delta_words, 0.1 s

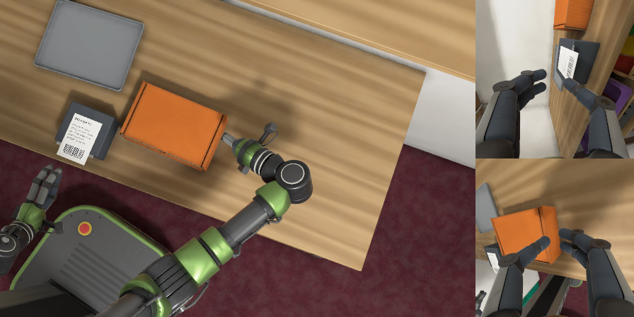R 3 1396 255, -29 88 39, 81 44 -39, 13, tips 0 -16 145, 12 14 146, -12 15 146. L -435 1397 176, 36 24 90, -8 97 -22, 26, tips 0 22 145, 12 -21 147, -12 -20 146. Base. Camera 2309, 0 99 15, 100 0 0

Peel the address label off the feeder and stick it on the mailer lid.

R right 3 down 1 near 1 tipaway 0 open 1t500499500i500500500m500500500 L right 3 near 1 tipaway 0t500500500i500500500m500500500 B499505499
